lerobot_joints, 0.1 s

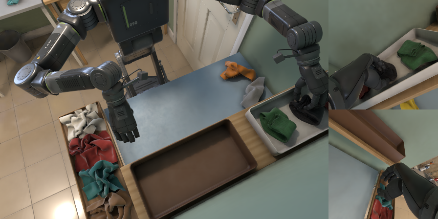R joints 87 51 -68 108 -120 90 -121, 516 -235 357, 4 0 -100, 99 -13 4, 30, tips 15 24 124, 21 69 125, 4 69 125, -12 70 122, -28 72 110. L joints 90 40 -67 60 63 -58 18, 708 328 394, 28 -1 -96, -96 3 -28, 27, tips 15 -26 124, 21 -68 125, 4 -68 125, -12 -68 121, -28 -70 109. Torso joints 389. Base. Camera 772 -218 1043, -37 15 -92, 45 89 -3
{"right_j1.pos": 87.2, "right_j2.pos": 50.9, "right_j3.pos": -67.9, "right_j4.pos": 108.1, "right_j5.pos": -120.5, "right_j6.pos": 90.3, "right_j7.pos": -121.0, "right_grip.pos": 31, "right_thumb_x.pos": 15.1, "right_thumb_y.pos": 24.3, "right_thumb_z.pos": 124.0, "right_index_x.pos": 20.9, "right_index_y.pos": 69.0, "right_index_z.pos": 125.0, "right_middle_x.pos": 4.2, "right_middle_y.pos": 69.2, "right_middle_z.pos": 125.3, "right_ring_x.pos": -12.5, "right_ring_y.pos": 70.0, "right_ring_z.pos": 121.7, "right_little_x.pos": -27.7, "right_little_y.pos": 71.8, "right_little_z.pos": 109.6, "left_j1.pos": 89.7, "left_j2.pos": 40.0, "left_j3.pos": -67.0, "left_j4.pos": 60.4, "left_j5.pos": 62.8, "left_j6.pos": -58.3, "left_j7.pos": 18.2, "left_grip.pos": 28, "left_thumb_x.pos": 15.2, "left_thumb_y.pos": -25.9, "left_thumb_z.pos": 124.3, "left_index_x.pos": 20.8, "left_index_y.pos": -67.8, "left_index_z.pos": 125.1, "left_middle_x.pos": 4.4, "left_middle_y.pos": -68.0, "left_middle_z.pos": 125.0, "left_ring_x.pos": -12.3, "left_ring_y.pos": -67.6, "left_ring_z.pos": 121.5, "left_little_x.pos": -27.5, "left_little_y.pos": -69.7, "left_little_z.pos": 108.9, "t1.pos": 389.4, "forward.pos": 0.0, "left.pos": 0.0, "turn_left.pos": 0.0}

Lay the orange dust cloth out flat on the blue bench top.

{"right_j1.pos": 87.2, "right_j2.pos": 50.9, "right_j3.pos": -67.9, "right_j4.pos": 108.1, "right_j5.pos": -120.5, "right_j6.pos": 90.3, "right_j7.pos": -121.0, "right_grip.pos": 31, "right_thumb_x.pos": 15.2, "right_thumb_y.pos": 24.2, "right_thumb_z.pos": 124.0, "right_index_x.pos": 20.9, "right_index_y.pos": 68.9, "right_index_z.pos": 125.0, "right_middle_x.pos": 4.2, "right_middle_y.pos": 69.5, "right_middle_z.pos": 125.3, "right_ring_x.pos": -12.5, "right_ring_y.pos": 70.1, "right_ring_z.pos": 121.7, "right_little_x.pos": -27.6, "right_little_y.pos": 72.0, "right_little_z.pos": 109.6, "left_j1.pos": 90.1, "left_j2.pos": 39.9, "left_j3.pos": -66.9, "left_j4.pos": 60.0, "left_j5.pos": 63.0, "left_j6.pos": -58.6, "left_j7.pos": 17.9, "left_grip.pos": 28, "left_thumb_x.pos": 15.2, "left_thumb_y.pos": -26.0, "left_thumb_z.pos": 124.3, "left_index_x.pos": 20.8, "left_index_y.pos": -68.3, "left_index_z.pos": 125.0, "left_middle_x.pos": 4.4, "left_middle_y.pos": -68.1, "left_middle_z.pos": 125.1, "left_ring_x.pos": -12.2, "left_ring_y.pos": -67.6, "left_ring_z.pos": 121.1, "left_little_x.pos": -27.5, "left_little_y.pos": -69.8, "left_little_z.pos": 108.9, "t1.pos": 389.4, "forward.pos": 0.0, "left.pos": 0.0, "turn_left.pos": 0.0}
